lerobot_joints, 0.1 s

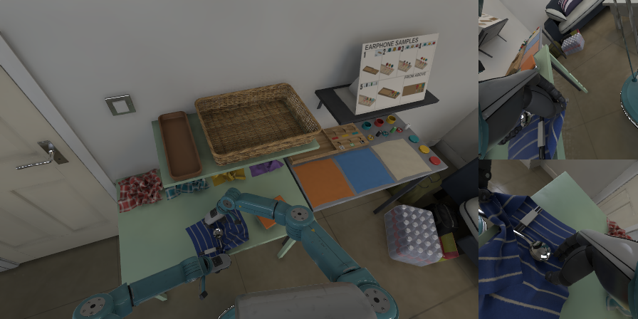R joints 76 2 -93 48 -86 53 136, 539 20 20, -2 -21 -98, 10 97 -21, 36, tips 15 21 124, 21 73 125, 3 72 125. L joints 68 42 -100 117 50 -36 7, 351 52 31, 1 -3 -100, -22 98 -3, 0, tips 14 -43 123, 20 -56 125, 3 -52 124. Torso joints 280. Base. Camera 156 110 1095, 53 -23 -81, -32 -95 6
{"right_j1.pos": 76.3, "right_j2.pos": 1.9, "right_j3.pos": -92.9, "right_j4.pos": 47.6, "right_j5.pos": -86.4, "right_j6.pos": 53.3, "right_j7.pos": 135.8, "right_grip.pos": 37, "right_thumb_x.pos": 15.2, "right_thumb_y.pos": 21.3, "right_thumb_z.pos": 124.3, "right_index_x.pos": 21.0, "right_index_y.pos": 72.5, "right_index_z.pos": 125.1, "right_middle_x.pos": 3.4, "right_middle_y.pos": 72.0, "right_middle_z.pos": 125.3, "left_j1.pos": 68.3, "left_j2.pos": 42.1, "left_j3.pos": -100.1, "left_j4.pos": 117.0, "left_j5.pos": 50.5, "left_j6.pos": -36.0, "left_j7.pos": 7.1, "left_grip.pos": 0, "left_thumb_x.pos": 14.3, "left_thumb_y.pos": -43.1, "left_thumb_z.pos": 122.9, "left_index_x.pos": 19.5, "left_index_y.pos": -55.8, "left_index_z.pos": 125.4, "left_middle_x.pos": 3.4, "left_middle_y.pos": -51.9, "left_middle_z.pos": 123.9, "t1.pos": 279.6, "forward.pos": 0.0, "left.pos": 0.0, "turn_left.pos": 0.0}

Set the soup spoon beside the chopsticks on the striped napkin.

{"right_j1.pos": 76.5, "right_j2.pos": 2.4, "right_j3.pos": -92.9, "right_j4.pos": 48.6, "right_j5.pos": -86.5, "right_j6.pos": 53.3, "right_j7.pos": 136.1, "right_grip.pos": 35, "right_thumb_x.pos": 15.2, "right_thumb_y.pos": 24.8, "right_thumb_z.pos": 123.8, "right_index_x.pos": 21.0, "right_index_y.pos": 71.4, "right_index_z.pos": 124.6, "right_middle_x.pos": 3.9, "right_middle_y.pos": 71.1, "right_middle_z.pos": 124.8, "left_j1.pos": 68.4, "left_j2.pos": 42.1, "left_j3.pos": -100.1, "left_j4.pos": 117.0, "left_j5.pos": 50.5, "left_j6.pos": -36.0, "left_j7.pos": 7.1, "left_grip.pos": 0, "left_thumb_x.pos": 18.4, "left_thumb_y.pos": -63.8, "left_thumb_z.pos": 113.5, "left_index_x.pos": 19.6, "left_index_y.pos": -37.7, "left_index_z.pos": 117.4, "left_middle_x.pos": 4.2, "left_middle_y.pos": -46.0, "left_middle_z.pos": 120.9, "t1.pos": 279.5, "forward.pos": 0.0, "left.pos": 0.0, "turn_left.pos": 0.0}
